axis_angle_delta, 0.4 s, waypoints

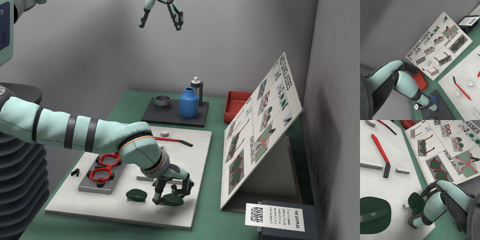R 652 -330 845, 0 0 -100, 81 59 0, 23, tips 14 14 91, 14 63 92, 5 37 57. L 558 34 1155, 0 0 -100, -100 0 0, 81, tips 13 10 103, 18 -89 104, 3 -90 105. Base. Camera 766 -1260 1472, -10 90 -41, 99 13 3

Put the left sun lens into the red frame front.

right position: 0.0 0.0 1.2; rotation: -0.16 -0.04 -0.99 0.5; gripper: 0.8; thumb: 0.0 0.4 -0.1; index: 0.1 -0.5 -0.1; middle: 0.0 0.0 -0.3
left position: 0.0 0.0 0.0; rotation: -0.31 0.95 0.04 0.3
